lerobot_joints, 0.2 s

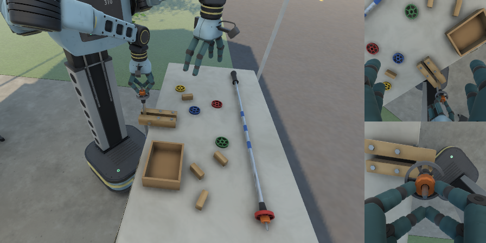R joints 110 11 -113 117 -80 64 55, 312 17 928, 0 0 -100, -70 -72 0, 19, tips 18 -18 130, 19 18 131, -19 5 126, -19 -5 125. L joints 113 13 -102 58 -67 96 -46, 562 80 1117, 0 0 -100, 0 -100 0, 112, tips 19 66 131, 19 -66 131, -19 -66 131, -19 66 131. Torso joints 706. Base. Camera 880 -406 1399, -45 57 -69, 75 66 6
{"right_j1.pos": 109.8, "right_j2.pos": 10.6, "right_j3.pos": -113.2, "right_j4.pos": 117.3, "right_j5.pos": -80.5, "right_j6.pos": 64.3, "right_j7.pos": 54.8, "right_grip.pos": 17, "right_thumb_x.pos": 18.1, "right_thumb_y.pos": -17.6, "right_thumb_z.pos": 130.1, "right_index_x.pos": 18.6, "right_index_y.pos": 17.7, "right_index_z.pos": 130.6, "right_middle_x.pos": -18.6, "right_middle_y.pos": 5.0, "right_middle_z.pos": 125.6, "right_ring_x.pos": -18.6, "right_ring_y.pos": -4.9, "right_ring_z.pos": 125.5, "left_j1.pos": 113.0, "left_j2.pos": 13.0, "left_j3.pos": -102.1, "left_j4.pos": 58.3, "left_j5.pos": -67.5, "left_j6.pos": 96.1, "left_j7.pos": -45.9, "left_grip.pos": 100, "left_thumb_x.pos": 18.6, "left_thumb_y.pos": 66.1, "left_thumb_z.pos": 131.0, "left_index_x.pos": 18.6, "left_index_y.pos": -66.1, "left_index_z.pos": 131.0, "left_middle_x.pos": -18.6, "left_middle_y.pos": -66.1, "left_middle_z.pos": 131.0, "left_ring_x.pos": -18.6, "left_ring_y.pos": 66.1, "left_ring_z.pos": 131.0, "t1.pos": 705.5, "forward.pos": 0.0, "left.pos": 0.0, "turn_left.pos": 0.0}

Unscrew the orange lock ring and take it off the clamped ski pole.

{"right_j1.pos": 108.3, "right_j2.pos": 13.4, "right_j3.pos": -112.1, "right_j4.pos": 120.0, "right_j5.pos": -82.6, "right_j6.pos": 66.1, "right_j7.pos": 17.8, "right_grip.pos": 4, "right_thumb_x.pos": 18.2, "right_thumb_y.pos": 9.7, "right_thumb_z.pos": 117.0, "right_index_x.pos": 18.6, "right_index_y.pos": -21.4, "right_index_z.pos": 106.4, "right_middle_x.pos": -18.6, "right_middle_y.pos": -18.7, "right_middle_z.pos": 110.3, "right_ring_x.pos": -18.6, "right_ring_y.pos": 18.7, "right_ring_z.pos": 110.2, "left_j1.pos": 113.0, "left_j2.pos": 13.0, "left_j3.pos": -102.1, "left_j4.pos": 58.3, "left_j5.pos": -67.5, "left_j6.pos": 96.1, "left_j7.pos": -45.9, "left_grip.pos": 100, "left_thumb_x.pos": 18.6, "left_thumb_y.pos": 66.1, "left_thumb_z.pos": 131.0, "left_index_x.pos": 18.6, "left_index_y.pos": -66.1, "left_index_z.pos": 131.0, "left_middle_x.pos": -18.6, "left_middle_y.pos": -66.1, "left_middle_z.pos": 131.0, "left_ring_x.pos": -18.6, "left_ring_y.pos": 66.1, "left_ring_z.pos": 131.0, "t1.pos": 705.6, "forward.pos": -0.3, "left.pos": 0.0, "turn_left.pos": 0.0}
